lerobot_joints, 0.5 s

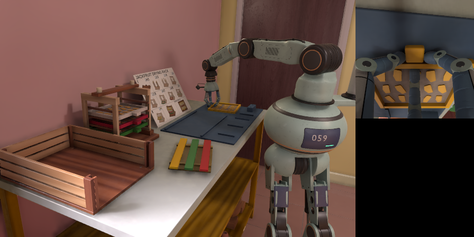R joints 150 84 35 -2 70 85, -608 -317 825, 5 11 -99, -58 81 6, 27, tips 0 -25 147, 21 12 147, -14 8 147. Torso joints 318. Base. Camera 1078 -616 1253, -95 4 -30, 4 100 2
{"j1.pos": 150.3, "j2.pos": 84.3, "j3.pos": 35.2, "j4.pos": -2.1, "j5.pos": 69.7, "j6.pos": 85.0, "grip.pos": 19, "thumb_x.pos": 0.0, "thumb_y.pos": -24.6, "thumb_z.pos": 146.5, "index_x.pos": 21.1, "index_y.pos": 12.4, "index_z.pos": 146.5, "middle_x.pos": -13.8, "middle_y.pos": 7.7, "middle_z.pos": 146.7, "t1.pos": 318.4, "forward.pos": 0.0, "left.pos": 0.0, "turn_left.pos": 0.0}

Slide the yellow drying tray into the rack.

{"j1.pos": 150.3, "j2.pos": 84.7, "j3.pos": 34.8, "j4.pos": -1.9, "j5.pos": 69.6, "j6.pos": 85.0, "grip.pos": 7, "thumb_x.pos": 0.0, "thumb_y.pos": -19.2, "thumb_z.pos": 144.5, "index_x.pos": 14.5, "index_y.pos": 8.4, "index_z.pos": 143.4, "middle_x.pos": -2.0, "middle_y.pos": 1.3, "middle_z.pos": 142.5, "t1.pos": 318.4, "forward.pos": 0.2, "left.pos": -0.1, "turn_left.pos": 0.0}
